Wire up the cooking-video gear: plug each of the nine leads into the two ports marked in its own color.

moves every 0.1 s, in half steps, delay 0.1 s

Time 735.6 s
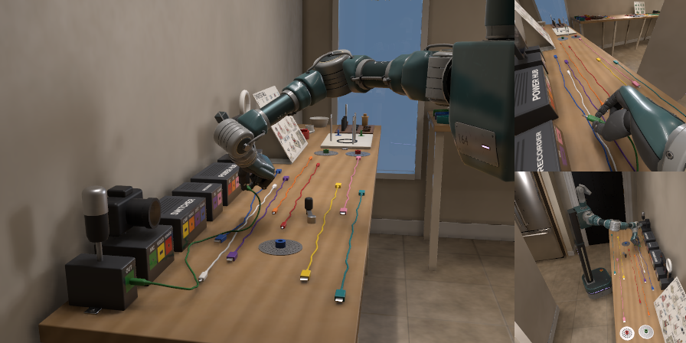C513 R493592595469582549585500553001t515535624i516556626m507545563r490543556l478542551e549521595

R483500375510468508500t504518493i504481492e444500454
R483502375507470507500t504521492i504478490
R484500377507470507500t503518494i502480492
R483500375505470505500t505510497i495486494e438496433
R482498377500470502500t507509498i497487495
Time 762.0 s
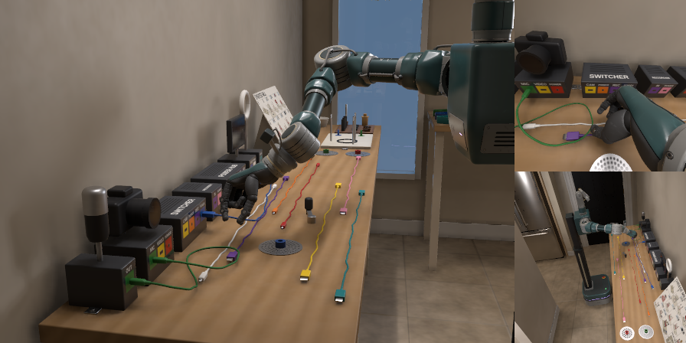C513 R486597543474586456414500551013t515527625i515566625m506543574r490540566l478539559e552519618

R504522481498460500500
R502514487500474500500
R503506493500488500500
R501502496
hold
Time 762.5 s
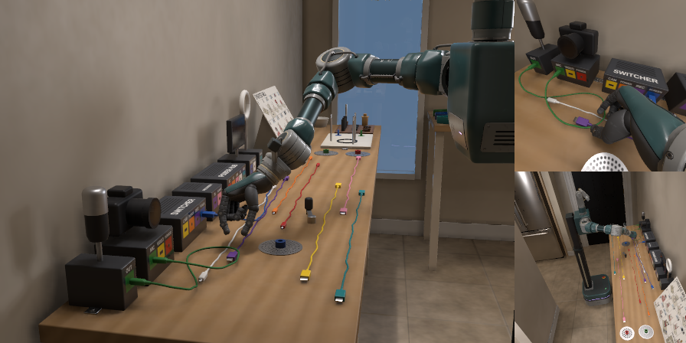C513 R487602539489586450402500521013t515527625i515566625m506543574r490540566l478539559e553520620

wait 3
R502500498
hold
hold
R502500498
hold
hold
R500506488
R499516476e497544495
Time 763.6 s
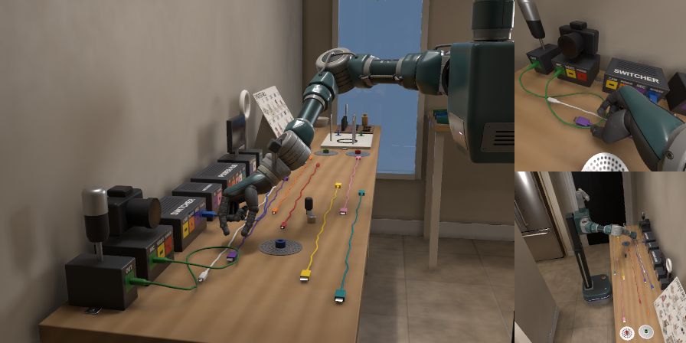C513 R487602539489586450402500521013t515527625i515566625m506543574r490540566l478539559e553521620

R497526466500498500500
R498534468
R497532476
R502530487
R501520496
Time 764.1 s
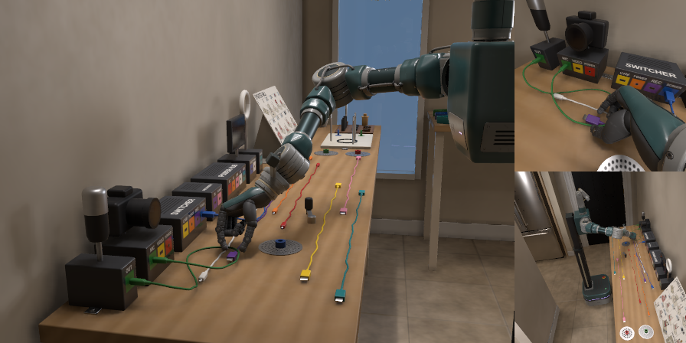C513 R486609532490586449402500520013t515527625i515566625m506543574r490540566l478539559e551530616

R502514500
hold
Rt500501500
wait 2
R502506498
R502508498t499501499
Rt498501499
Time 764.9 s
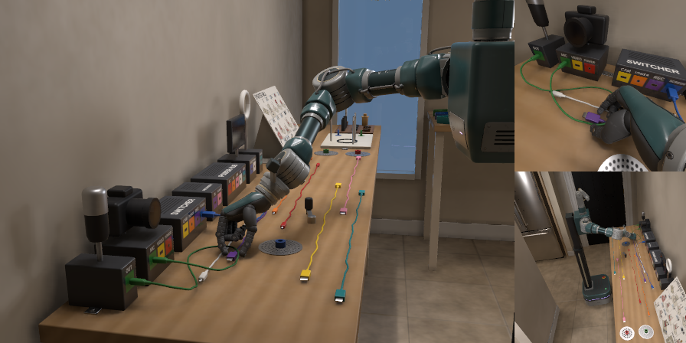C513 R486612532490586449402500520013t516527625i515566625m506543574r490540566l478539559e551532616

hold
hold
Rt499508498i501493498m500500499r500500499l500500499
Rt500516496i502486496m500500497r500500497l501500497
Rt500519495i502483495
R502504498t500516496i502488496m500500497r500500497l501501497
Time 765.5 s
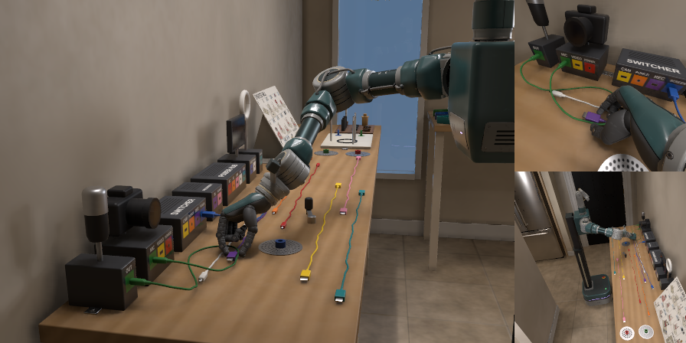C513 R486612532490585449402500520009t517529623i516562624m506543573r490540565l478539558e551533616

R502502498t500515496m500500497r500500497l501501498
Rt499512497i501491498m500500497l501501498
Rm500500497r500500497l500500498
Rt500513496m500500497r500500497l500500498
Rt500514497i502489497m500500497l500500498
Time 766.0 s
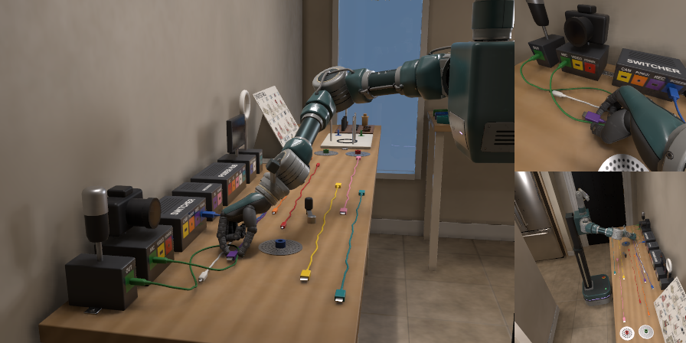C513 R486612532490586449402500520007t517531624i516561624m506543568r490540561l479540554e551533616

R502502498t500517495i502486495m500500497r500501498l500501498
R502496498t501526490i504477490m500501498
R502488498t502530487i505474488m500501498r500501498
R502476498t502527489i504477490l500501499
R502468498t502523492i503481493m500501498r499501499
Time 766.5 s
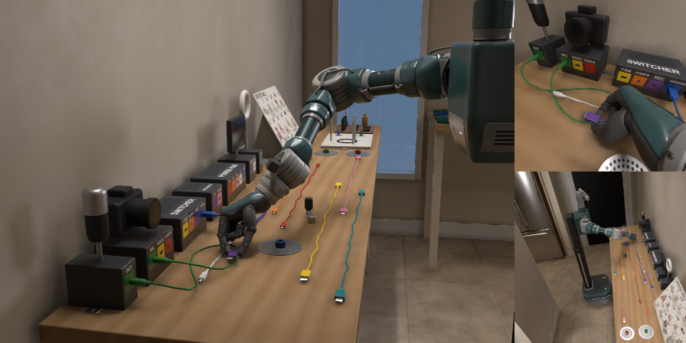C513 R486611532490586449402500520005t515532624i516559624m507544564r490541558l479541552e551532616

R502476500t502516495i502488496r499501499l500501499
Rt502514496i501489497
R504498497t502515496r500501499
Rr500502499
Ri502488496
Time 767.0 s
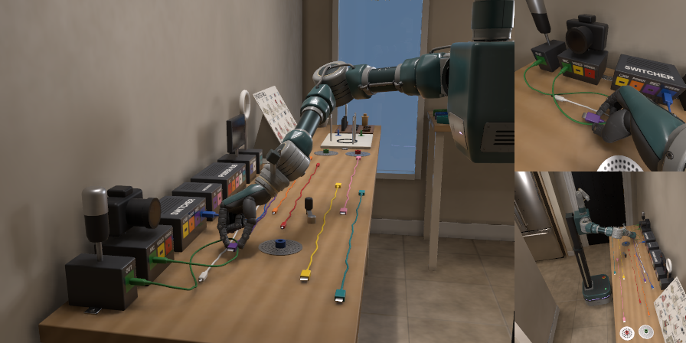C513 R486607532489586449402500520007t514531624i516560625m507545562r490542556l478542551e551529617

Rt503516495i502487496
hold
hold
hold
hold
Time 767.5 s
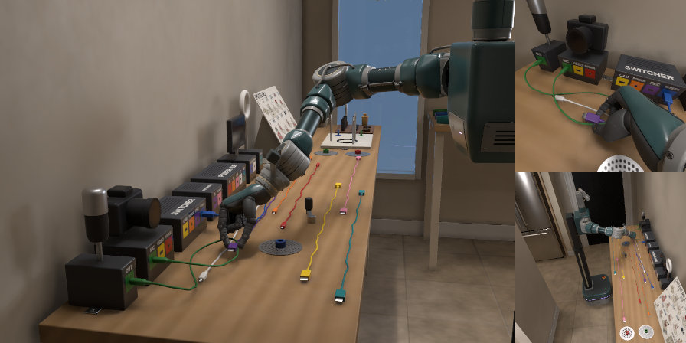C513 R486607532489586449402500520006t514531624i516560625m507545562r490543556l478542551e551529617

hold
hold
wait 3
R500498500
R499492506
R496484513
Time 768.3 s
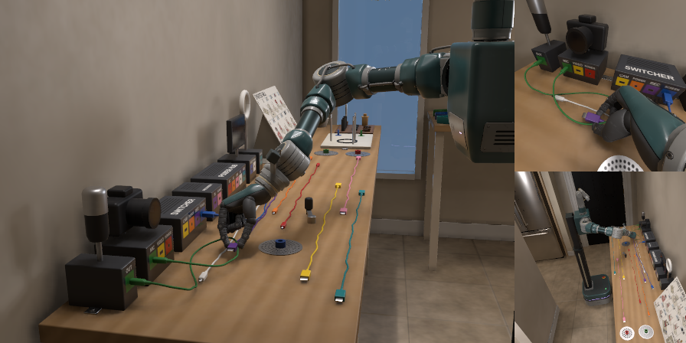C513 R486607532490586449402500520006t514531624i516560625m507545562r490543556l478542551e551529617

R496478521500506500500e506478509
R497476525500512500500
R499480525500520500500
R502484522498524500500
R505492515498528500500
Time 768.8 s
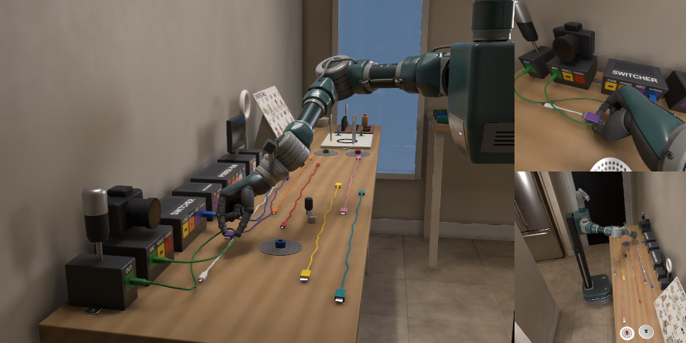C513 R485602538485585450405500530006t514532624i516560625m507545562r490543556l478542551e553525619

R507498513500532500500
R506500509500534502500
R506500509498534502500
R507500507498532500500
R508500509500532500500
